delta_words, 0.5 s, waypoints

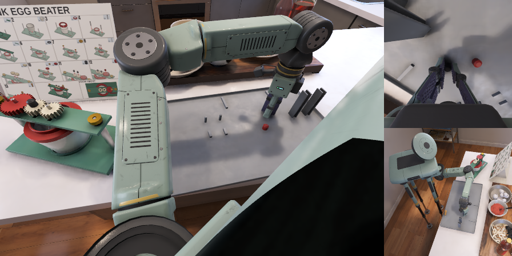R 257 398 402, 0 100 0, -51 0 -86, 15. Base. Head -40 50. Camera 423, 0 77 64, 100 0 0

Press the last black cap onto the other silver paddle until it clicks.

R left 17 up 24 near 4 close 15 B500500500
